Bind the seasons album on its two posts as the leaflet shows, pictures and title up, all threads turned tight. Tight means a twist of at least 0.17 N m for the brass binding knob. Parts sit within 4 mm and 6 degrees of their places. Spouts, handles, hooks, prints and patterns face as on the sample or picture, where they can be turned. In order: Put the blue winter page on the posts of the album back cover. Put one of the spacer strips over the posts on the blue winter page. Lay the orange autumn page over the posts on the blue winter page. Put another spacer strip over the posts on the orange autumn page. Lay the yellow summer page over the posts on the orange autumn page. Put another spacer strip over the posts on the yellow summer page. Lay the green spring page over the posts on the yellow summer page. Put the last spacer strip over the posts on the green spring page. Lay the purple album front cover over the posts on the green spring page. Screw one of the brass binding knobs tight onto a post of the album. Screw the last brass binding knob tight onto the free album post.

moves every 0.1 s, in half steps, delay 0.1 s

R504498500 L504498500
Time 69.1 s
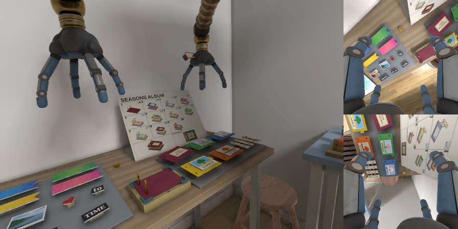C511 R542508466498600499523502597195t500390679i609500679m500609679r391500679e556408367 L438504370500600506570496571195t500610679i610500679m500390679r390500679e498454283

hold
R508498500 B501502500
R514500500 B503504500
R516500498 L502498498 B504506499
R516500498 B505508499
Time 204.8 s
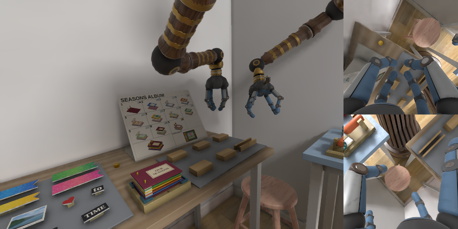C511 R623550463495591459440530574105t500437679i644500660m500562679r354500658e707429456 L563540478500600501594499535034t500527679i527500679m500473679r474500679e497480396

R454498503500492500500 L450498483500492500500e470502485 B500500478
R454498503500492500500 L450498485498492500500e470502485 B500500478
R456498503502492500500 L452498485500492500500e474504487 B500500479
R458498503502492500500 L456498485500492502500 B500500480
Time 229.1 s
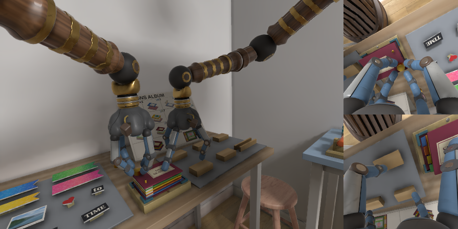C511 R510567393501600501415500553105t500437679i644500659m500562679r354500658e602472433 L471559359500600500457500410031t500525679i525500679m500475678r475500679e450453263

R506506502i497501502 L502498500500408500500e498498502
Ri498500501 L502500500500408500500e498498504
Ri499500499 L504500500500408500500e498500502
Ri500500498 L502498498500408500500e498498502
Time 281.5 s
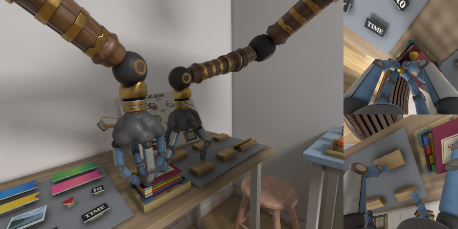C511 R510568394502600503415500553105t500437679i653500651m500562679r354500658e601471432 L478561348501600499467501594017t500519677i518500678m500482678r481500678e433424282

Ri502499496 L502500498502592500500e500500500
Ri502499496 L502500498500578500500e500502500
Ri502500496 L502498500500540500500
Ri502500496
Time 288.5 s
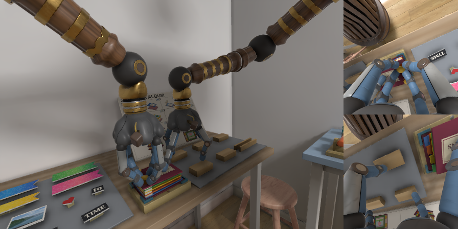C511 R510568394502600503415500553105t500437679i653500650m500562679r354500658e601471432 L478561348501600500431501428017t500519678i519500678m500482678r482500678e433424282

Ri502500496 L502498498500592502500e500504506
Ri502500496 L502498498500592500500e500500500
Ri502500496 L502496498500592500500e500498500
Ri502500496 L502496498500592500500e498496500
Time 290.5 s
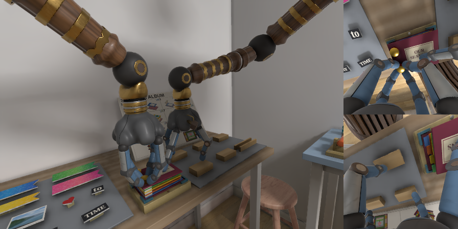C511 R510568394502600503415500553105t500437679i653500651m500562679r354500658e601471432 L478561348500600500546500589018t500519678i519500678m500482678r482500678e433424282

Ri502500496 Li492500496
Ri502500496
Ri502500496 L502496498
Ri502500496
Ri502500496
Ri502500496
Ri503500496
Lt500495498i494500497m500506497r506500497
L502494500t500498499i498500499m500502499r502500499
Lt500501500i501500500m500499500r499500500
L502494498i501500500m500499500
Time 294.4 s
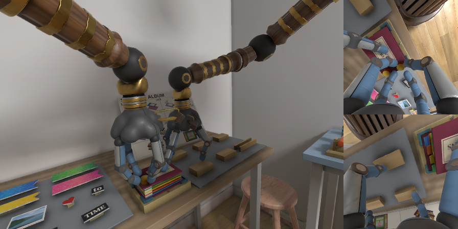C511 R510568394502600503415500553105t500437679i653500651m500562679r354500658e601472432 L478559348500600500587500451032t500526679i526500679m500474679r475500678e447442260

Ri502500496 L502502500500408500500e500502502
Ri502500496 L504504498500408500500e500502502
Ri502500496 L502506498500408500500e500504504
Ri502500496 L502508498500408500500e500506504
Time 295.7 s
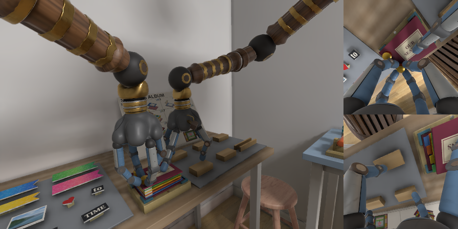C511 R510568394502600503415500553105t500437679i653500651m500562679r354500658e601471432 L478561348501600500580500560020t500520678i520500679m500480678r480500678e448444260

L502498498500570500500
L502496500500604500500t500494497i490501495m500508496r508499496e434416590
L502496500500614500500t500493497i489502494m501508496r509498496
L502496500500612500500t500493496i487502493m501510495r510498495e454428589
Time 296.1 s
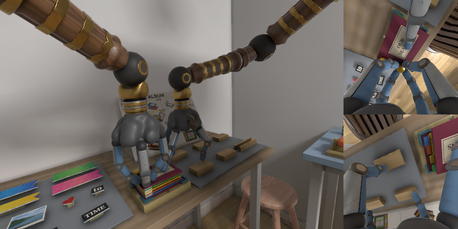C511 R510568394502600504415500553105t500437679i653500650m500562679r354500658e601471432 L478561348500600500600500506019t500519678i519499678m499481677r481501677e436429276

L502496498500602498500t500492496i487503493m502510494r511498494e477458547
L502496498500594498500e494488516
Ri502501496 L502496496502592500500e498494504
Ri502501496 L502496498502592500500e500498502
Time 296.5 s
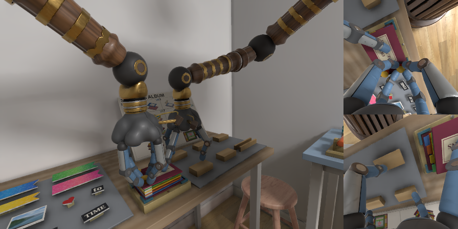C511 R510568394502600503415500553105t500437679i653500650m500562679r354500658e601472432 L478561348500600500575500434018t500519678i519499678m500481677r481501677e433424282

Ri502500496 L502496500500592500500e500500502
Ri502500496 L502496500500592500500e500500504
Ri502500496 L502498498500592500500e498498506
Ri502500496 L502498498500592500500e498498504
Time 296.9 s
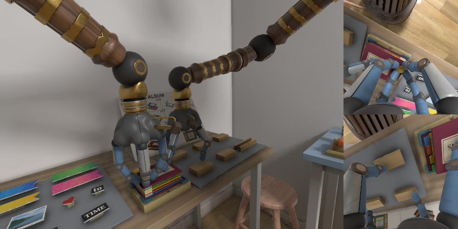C511 R510568394502600503415500553105t500437679i653500650m500562679r354500658e601471432 L478561348501600500513500401018t500519678i519499678m500481677r481501677e433424282

Ri502500496 L502496498500592500500e500500500
Ri502500496 L502496500502592502500e500500500
Ri502500496 L502496498502592502500e500498500
Ri502500496 L502496498500592500500e500500504
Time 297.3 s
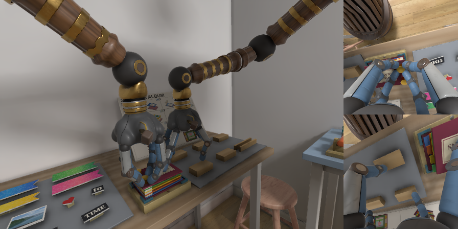C511 R510568394502600503415500553105t500437679i653500650m500562679r354500658e601471432 L478561348500600500445500417018t500519678i519499678m500481677r481500677e433424282

Ri502500496 L502496498500592500500i487504493e500498500
Ri502500496 L502496500500594500500e500500500
Ri502500496 L502496498500594500500e500500502
Ri502500496 L502498498500592500500e498498502
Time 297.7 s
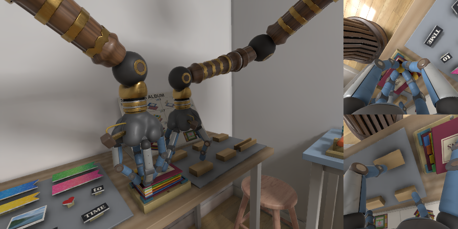C511 R510568394502600503415500553105t500437679i653500650m500562679r354500658e601471432 L478561348501600500401501483018t500518678i519501678m500481677r481500677e433424282

Ri502500496 L502498498502592500500e500498500
Ri502500496 L502496498502592500500e500498504
Ri502500496 L502496498500592500500e498498504
Ri502500496 L502496498500592500500e500500502
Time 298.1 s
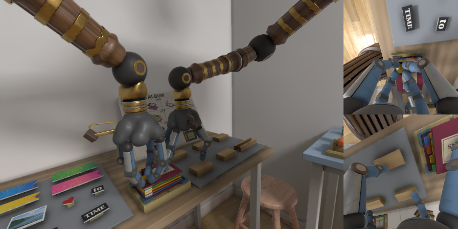C511 R510568393502600503415500553105t500437679i653500650m500562679r354500658e601472432 L478561348501600500410501544018t500518678i518501678m500481677r481500677e433424283

Ri502500496 L502496498502592500500i488501493m502511495e500496502
Ri502500496 L502496498502592500500e500496498
L502496498502592500500e500498502
L502496498500592500500e500500500
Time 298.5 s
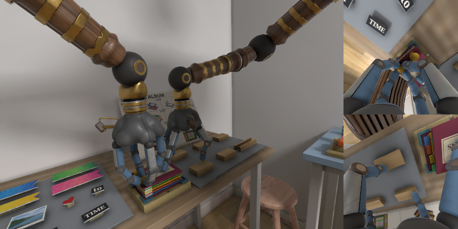C511 R510568394502600503415500553105t500437679i653500650m500562679r354500658e601471432 L478561348501600500469500595018t500519678i518501678m500481677r481500677e433424282

Ri502501496 L502496498500592502500e500502504
Ri502501496 L502496498502592500500e500498504
Ri502501496 L502498498500588500500e498498502
Ri502500496 L502496500500556500500e500500500
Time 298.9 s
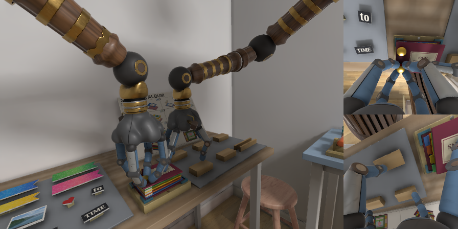C511 R510568394502600503415500553105t500437679i653500650m500562679r354500658e601472432 L478561348501600500530500595018t500519678i518501678m500481677r481501677e433424283

Ri502500496 L502496500500520500500
Ri502500496 Lt500494497i490500495m503508496r509498496
Ri502500496 Lt500495497i492500496m503505497r506498497
Ri502500496 L502496498t500496498i494500497m502504498r505499498
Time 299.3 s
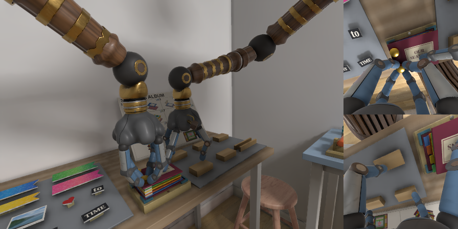C511 R510568394502600503415500553105t500437679i653500650m500562679r354500658e601471432 L478561348501600499546500589019t500519678i519501678m501481678r480500678e433424283

Ri502500496 Lt500498499i497500499m500502499r502500499
Ri502500496 L502494498t500501500i500501500m499500500r500500499
Ri502500496 Li501500500m499499500r499500500
Ri502500496 L502492498500494500500t500501499i502500499m499498499r499500499
Ri502500496 L502490498500456500500t500502499i502500499m500498499r498500499
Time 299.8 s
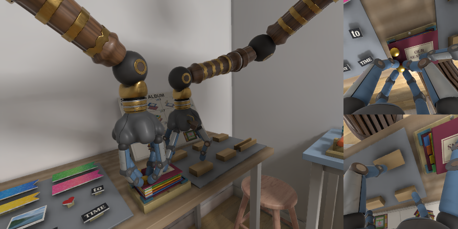C511 R510568394502600503415500553105t500437679i653500650m500562679r354500658e601471432 L478560348501600499544500590022t500521678i520501678m500479678r479500678e433423282

Ri502500496 L502488498500410500500t500503500i503500500m500497500r497500500e542560413
Ri502500496 L504492498500388500500i503500500e561588396
Ri502500496 L504496498500386502500t500502501i503499501m500498501r498500501e564588412
Ri502500496 L504498500500394502500t500502501i503499501m500498501r498500501e543558453
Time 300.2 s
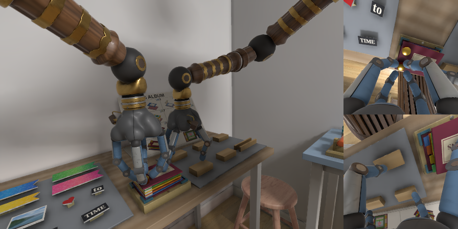C511 R510568393502600504415500553105t500437679i653500651m500562679r354500658e601471432 L478559348501600500468501595027t500524678i523501678m500477677r476500678e445439262

Ri502500496 L504500502500404502500m500498501e514520488
Ri502500496 L502500502498408502500m500498501e498502500
Ri502500496 L502500500498408500500t500501500e498502504
Ri502500496 L502498498500408500500r499500501e498498502
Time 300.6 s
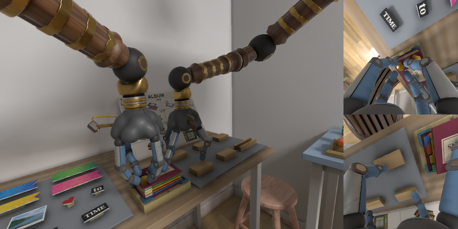C511 R510568394502600503415500553105t500437679i653500650m500562679r354500658e601471432 L478559348501600499413501549031t500525679i525500679m500475679r475500678e447442260

Ri502500496 L502498498500408502500e496496502
Ri502500496 L504498498500408500500e498498504
Ri502500496 L504498498500408500500e498498504
Ri502500496 L502498498500408500500e498498504
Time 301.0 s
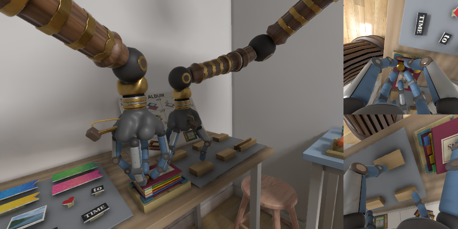C511 R510568394502600504415500553105t500437679i653500651m500562679r354500658e601471432 L478559348501600500402501479031t500526679i525500679m500475679r474500679e447442260

Ri502500496 L502498500500408500500e498500504
Ri502500496 L502498500500408500500e498500504
Ri502500496 L502498498500408500500e500500504
Ri502500496 L502498498498408500500e498500504
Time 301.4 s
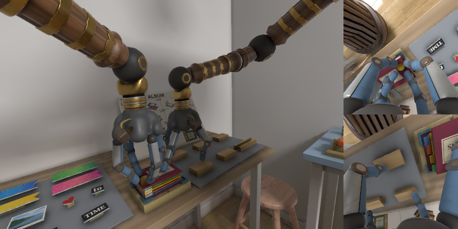C511 R510568394502600503415500553105t500437679i653500651m500562679r354500658e601471432 L478559348500600500440500420031t500526679i525500679m500475679r474500679e447442260

Ri502500496 L502500498498408500500e496500506
Ri502500496 L504500500500408500500e496498504
Ri502500496 L504498500500408500500e498498502
Ri502500496 L502498498500408500500e498496502
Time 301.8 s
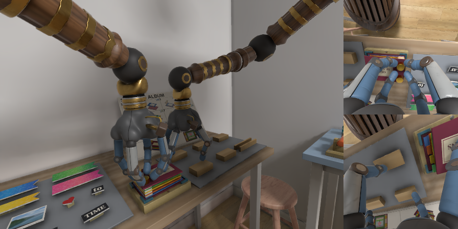C511 R510568394502600503415500553105t500437679i653500651m500562679r354500658e601471432 L478559348501600500507500400032t500526679i525500679m500475679r474500679e447442260

Ri502500496 L502498498500408500500e498496500
Ri502500496 L502498498500408500500e500500502
Ri502500496 L502498500500408500500e498500504
Ri502500496 L502498500500408500500e496496504
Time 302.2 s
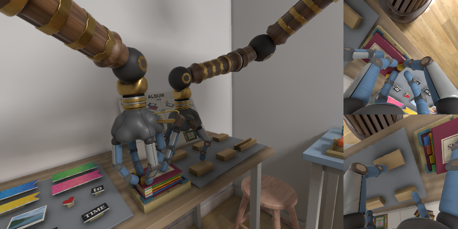C511 R510568394502600503415500553105t500437679i653500651m500562679r354500658e601471432 L478559348501600500571499430032t500526679i525500679m500475679r474500679e447442260

Ri502500496 L502498498500408500500e498496502
Ri502500496 L502500498500408500500e500500502
Ri502500496 L504502498500408500500e500504504
Ri502500496 L504504500500408500500e498502504
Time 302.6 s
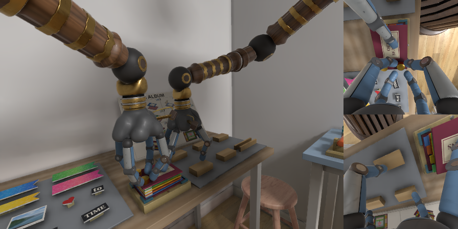C511 R510568394502600503415500553105t500437679i653500651m500562679r354500658e601472432 L478559348501600500600499494032t500526679i525500679m500475679r474500679e447442260

Ri502500496 L502506500500408500500e500504504
Ri502500496 L502508498498408500500e500506504
Ri502500496 L502506498500426502500t500495500i495500500m500505500r506500500e500506504
Ri502500496 L502502498500464502500
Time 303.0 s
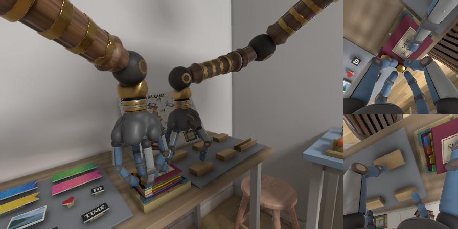C511 R510568394502600503415500553105t500437679i653500651m500562679r354500658e601471432 L478561348500600500583500556030t500525679i525500679m500475679r475500679e447443261

Ri502500496 Lt500495500i495500500m500505500r506500500
Ri503499496 L502498500500500500500t500499499i498500499m500502499r503500498
Lt500496498i493500497m500507497r508500496
Lt500492496i488500494m500512494r512500493
L502498498500524500500t500493497i490500495m500509495r510500495
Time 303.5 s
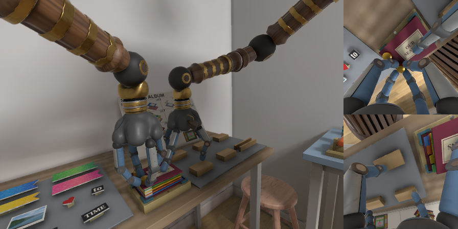C511 R510568394502600503415500553105t500437679i653500651m500562679r354500658e601471432 L478561348500600500580500560021t500520678i520500678m500480678r480500679e448444261

L502498498500570500500e452440555
Ri503500496 L502498500502604500500m500509495r510499495
L502498500500614500500t500493496i489500494m500510495r512500494e435408606
L502496498500612500500t500492496i488500493m500512494r513500493e453426593
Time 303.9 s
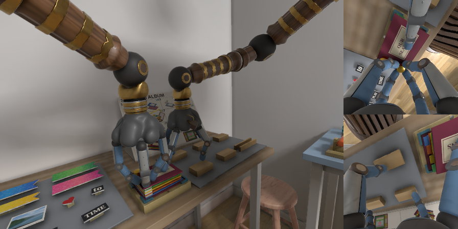C511 R510568394502600504415500553105t500437679i653499650m500562679r354500658e601471432 L478562348500600500600500506019t500520678i519500678m500481678r481500678e435428277

Ri502501496 L502496498500602500500i487500493r513500493e479462543
Ri502501496 L502496498500594498500t500492496e496490508
Ri502501496 L502496496500592500500e498496504
Ri502500496 L502498498500592500500e498500506
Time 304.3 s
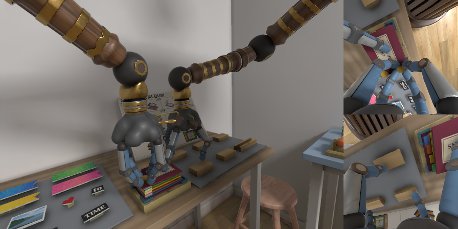C511 R510568394502600503415500553105t500437679i653500650m500562679r354500658e601471432 L478561348501600500575499434019t500519678i519501678m501481678r481500678e433424282

Ri502500496 L502496500500592500500e498496500
Ri502500496 L502496500500592500500e500500502
Ri502500496 L502498498500592500500e498498504
Ri502500496 L502498498500592500500e498498502
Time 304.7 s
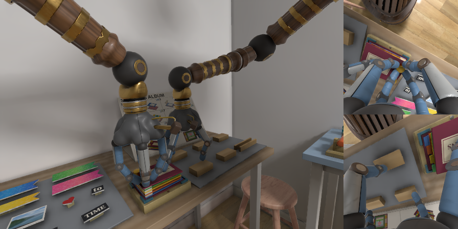C511 R510568394502600503415500553105t500437679i653500651m500562679r354500658e601472432 L478561348501600500513500401019t500519678i519501678m501481678r481500678e433424282

Ri502500496 L502496498500592500500i487499493m498512494r512502494e500500504
Ri502500496 L502496498502592500500e500496500
Ri502500496 L502496498502592500500e500496498
Ri502500496 L502496500500592502500e498500504
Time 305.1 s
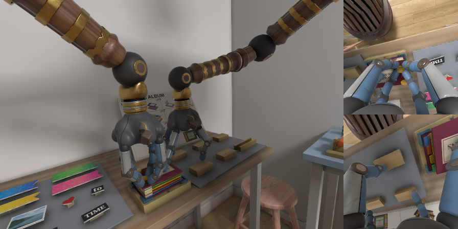C511 R510568394502600503415500553105t500437679i653500651m500562679r354500658e601471432 L478561348501600500437501422019t500519678i519500678m500481678r481500678e433424282

Ri502500496 L502496500500592502500e498500504
Ri502500496 L502496500500592500500e500500500
Ri502500496 L502496498500592500500e500498500
Ri502500496 L502498498500592500500e498498502
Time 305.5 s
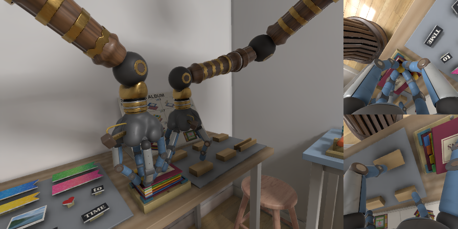C511 R510568394502600503415500553105t500437679i653500651m500562679r354500658e601471432 L478561348501600500404500473019t500519678i519500678m500481678r481500678e433424282

Ri502500496 L502498498500594500500e498498502
Ri502500496 L502496498502594500500e500496500
Ri503500496 L502496498502592500500e500496498
L502498498500592500500e500502502
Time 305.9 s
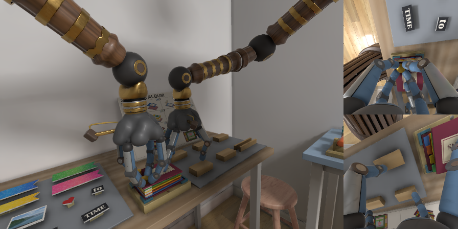C511 R510568394502600503415500553105t500437679i653500651m500562679r354500658e601471432 L478561348501600500410501544019t500519678i519500678m499481678r481501678e433424282

L502496498500592502500e498498502
L502496500502592500500e500498500
L502496500500592500500m500512493r513500493e500500500
L502496498500592500500e498496502
